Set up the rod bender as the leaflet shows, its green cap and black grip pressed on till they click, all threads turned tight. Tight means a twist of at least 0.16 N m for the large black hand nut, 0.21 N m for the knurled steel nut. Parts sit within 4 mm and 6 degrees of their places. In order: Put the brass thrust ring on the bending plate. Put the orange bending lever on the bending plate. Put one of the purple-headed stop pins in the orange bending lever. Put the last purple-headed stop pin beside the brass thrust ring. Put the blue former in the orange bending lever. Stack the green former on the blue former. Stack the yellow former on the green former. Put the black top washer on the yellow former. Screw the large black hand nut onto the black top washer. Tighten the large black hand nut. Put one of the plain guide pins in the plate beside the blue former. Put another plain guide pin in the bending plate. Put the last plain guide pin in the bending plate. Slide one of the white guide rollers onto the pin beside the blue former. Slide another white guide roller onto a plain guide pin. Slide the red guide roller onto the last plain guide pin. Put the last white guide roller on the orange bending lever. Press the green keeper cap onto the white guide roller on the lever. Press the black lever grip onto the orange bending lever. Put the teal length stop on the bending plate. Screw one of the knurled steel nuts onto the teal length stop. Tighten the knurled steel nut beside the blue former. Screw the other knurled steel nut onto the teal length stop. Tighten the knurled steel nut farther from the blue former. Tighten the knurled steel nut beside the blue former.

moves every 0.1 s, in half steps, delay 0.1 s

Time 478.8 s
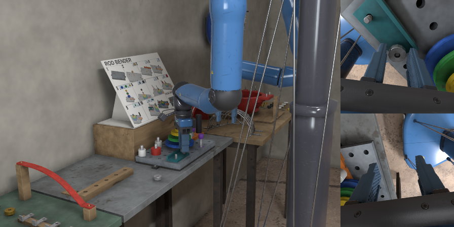C514 R556606643500600500587500450058e630553612 L510625610500600500461500592034e540557536

L500500500500394500500
L500500500500394500500
L500500500500394500500
L500500500500394500500
L500498500500394500500
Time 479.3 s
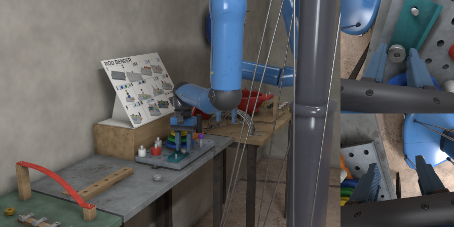C514 R556606643500600500587500450058e630553612 L510625610500600500401500514034e540557536

L500498500501392498500
L500500500501392498500
L501500498500394500500
L500500500500394500500
L500500500498394499500
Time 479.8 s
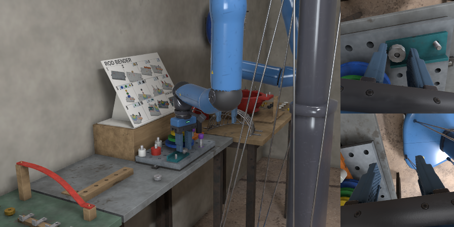C514 R556606643500600500587500450058e630553612 L510625610500600500437500422034e540557536

L500500500498394499500
L500500500500392500500
L500500500500394500500
L500498500500394500500
L500498500500394500500
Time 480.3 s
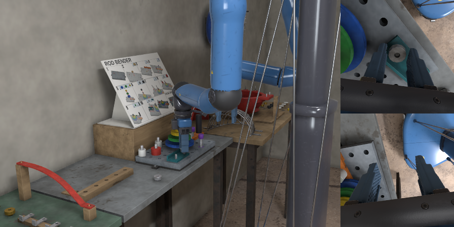C514 R556606643500600500587500450058e630553612 L510625610500600500534500406034e540557536

L501500498500394500500
L500500500500394500500
L502500501500394500500
L500500500500392500500
L500500500500400500500
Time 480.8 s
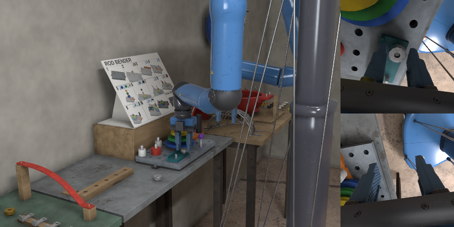C514 R556606643500600500587500450058e630553612 L510625610500600500598500481034e540557536

L500498500500440500500
L500498500500480500500
hold
L500500500500500500466
hold
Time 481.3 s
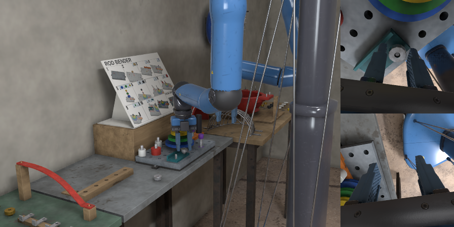C514 R556606643500600500587500450058e630553612 L510625610500600500600500508034e540557536

hold
hold
hold
hold
L500500500500508500500
L500500500500546500500
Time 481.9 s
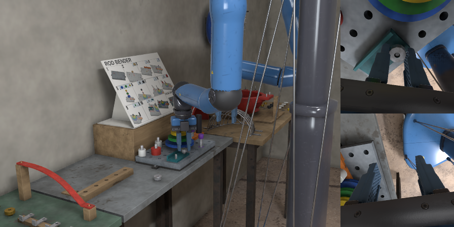C514 R556606643500600500587500450058e630553612 L510625610500600500600500507026e540557536

L500500500500586500500
L500500500500604500500
L500500500500606500500
L500500500502606501500
L500500500502608501500
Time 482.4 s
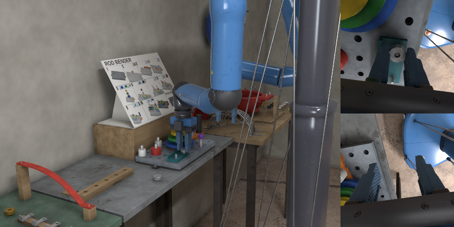C514 R556606643500600500587500450058e630553612 L510625610500600500571500430026e540557536

L500500500500606500500
L500500500500606500500
L500500500502606501500
L500500500502606501500
L500500500500606500500
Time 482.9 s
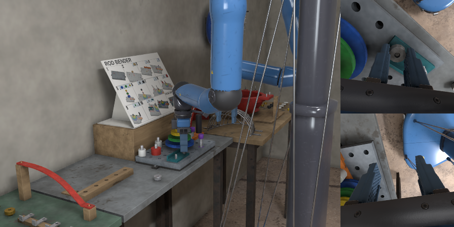C514 R556606643500600500587500450058e630553612 L510625610500600500477500403026e540557536

L500498500500608500500
L500498500501608498500
L500498500500606500500
L500498500500606500500
L500498500501606498500
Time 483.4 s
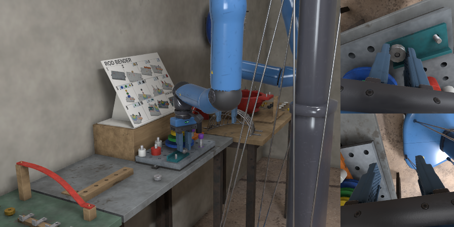C514 R556606643500600500587500450058e630553612 L510625610500600500405500470026e540557536

L500498500501606498500
L500498500500608500500
L500498500500608500500
L500498500501606498500
L500498500500606500500
